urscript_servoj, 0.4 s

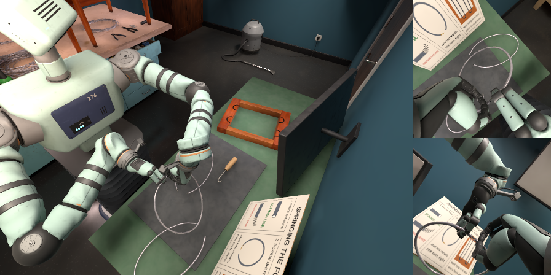R joints 69 32 -73 132 48 -145 150, 447 -21 277, 65 7 -76, 76 -8 64, 0, tips 16 32 90, 17 42 92, 5 38 51. L joints 84 29 -57 76 150 -136 123, 437 16 274, -83 -12 -55, -55 -4 84, 0, tips 15 -32 91, 16 -42 92, 6 -38 51. Torso joints 263. Base. Camera 720 -182 834, -37 54 -76, 82 58 1
servoj([1.1996, 0.5549, -1.2795, 2.3116, 0.8298, -2.5356, 2.6214]) # right
rq_move(255) # right
set_thumb([0.016, 0.032, 0.090]) # right
set_index([0.017, 0.042, 0.092]) # right
set_middle([0.005, 0.038, 0.051]) # right
servoj([1.4736, 0.5107, -0.9889, 1.3217, 2.6110, -2.3673, 2.1457]) # left
rq_move(255) # left
set_thumb([0.015, -0.032, 0.091]) # left
set_index([0.016, -0.042, 0.092]) # left
set_middle([0.006, -0.038, 0.051]) # left
set_torso([0.263])
set_base([0.000, 0.000, 0.0000])

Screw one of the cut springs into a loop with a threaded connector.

servoj([1.1554, 0.5303, -1.2437, 2.3107, 0.7912, -2.5447, 2.5661]) # right
rq_move(254) # right
set_thumb([0.018, 0.044, 0.083]) # right
set_index([0.017, 0.034, 0.086]) # right
set_middle([0.005, 0.038, 0.052]) # right
servoj([1.4810, 0.5121, -0.9956, 1.3182, 2.6189, -2.3715, 2.1491]) # left
set_thumb([0.018, -0.045, 0.081]) # left
set_index([0.018, -0.034, 0.087]) # left
set_middle([0.006, -0.038, 0.052]) # left
set_base([0.000, 0.000, 0.0002])
